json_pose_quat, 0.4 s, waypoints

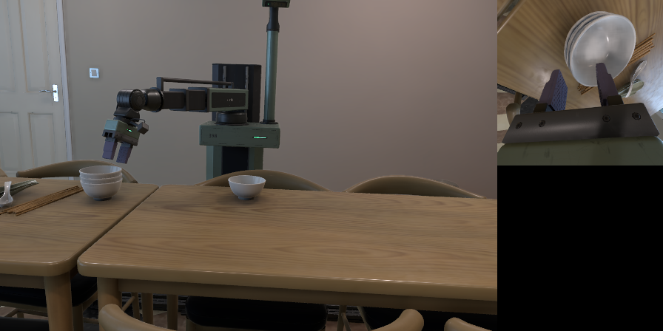R 653 -284 116, 34 -16 -93, 84 -40 38, 44. Camera 1702 176 322, -98 -5 -20, -6 100 3
{"arm": {"position": [0.653, -0.284, 0.116], "rotation": [0.161, 0.830, 0.524, 0.103], "gripper": 0.044}}

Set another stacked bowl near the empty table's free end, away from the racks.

{"arm": {"position": [0.653, -0.284, 0.091]}}
